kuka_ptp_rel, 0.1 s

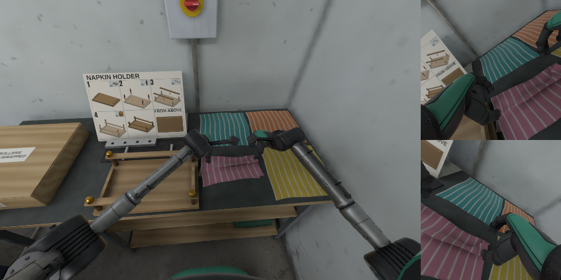R joints 15 31 -19 99 24 -60 26, 533 -217 61, 6 13 -99, 100 -1 5, 46, tips 15 16 124, 24 77 126, 6 77 125, -10 40 66, -21 39 60. L joints 33 11 -51 92 3 -73 55, 514 -28 76, 5 -11 -99, -100 0 -5, 45, tips 15 -17 124, 23 -77 125, 7 -77 125, -10 -40 66, -22 -39 59. Torso joints 336. Base. Head -4 44. Camera 101 -6 593, 69 -5 -73, -7 -100 0

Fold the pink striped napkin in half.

R: PTP_REL {A1 -2.29, A2 1.20, A3 0.83, A4 2.86, A5 0.14, A6 -0.71, A7 0.80}
R: GRIP(45.9)
L: PTP_REL {A1 -0.99, A2 1.25, A3 -1.17, A4 2.78, A5 -0.51, A6 -1.14, A7 1.48}
L: GRIP(44.7)
